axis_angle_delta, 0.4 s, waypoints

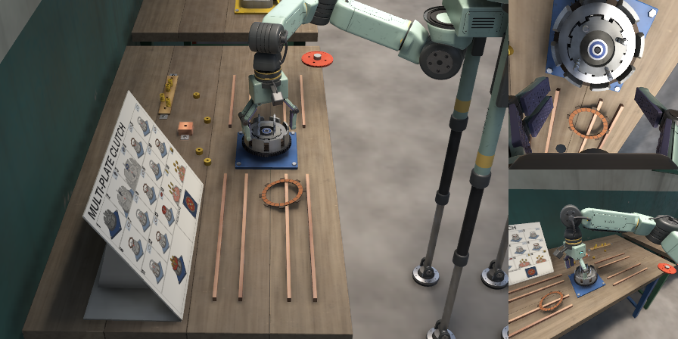R 688 246 99, -3 3 -100, -96 -29 2, 105. Base. Camera 689 1672 1052, 2 -80 -60, -100 -2 -1

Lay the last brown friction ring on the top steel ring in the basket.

position: -2.1 10.9 -2.4; rotation: 0.09 0.14 0.99 38.8; gripper: 11.4
base: 0.0 0.0 0.0
